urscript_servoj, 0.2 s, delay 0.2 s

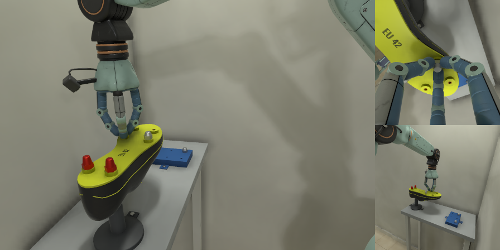R joints 17 24 70 3 75 53, 530 -157 178, 0 0 -100, 33 -94 0, 10, tips 0 -13 146, 12 6 146, -10 7 146. Torso joints 152. Base. Camera 349 329 368, 8 -94 -34, -100 -7 -3
servoj([0.2968, 0.4197, 1.2249, 0.0546, 1.3098, 0.9310])
rq_move(237)
set_thumb([0.000, -0.013, 0.146])
set_index([0.012, 0.006, 0.146])
set_middle([-0.010, 0.007, 0.146])
set_torso([0.152])
set_base([0.000, 0.000, 0.0000])

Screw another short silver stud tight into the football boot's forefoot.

servoj([0.2969, 0.4175, 1.2285, 0.0588, 1.3049, 1.7574])
rq_move(255)
set_thumb([0.000, 0.000, 0.139])
set_index([-0.006, -0.002, 0.135])
set_middle([0.005, -0.006, 0.136])
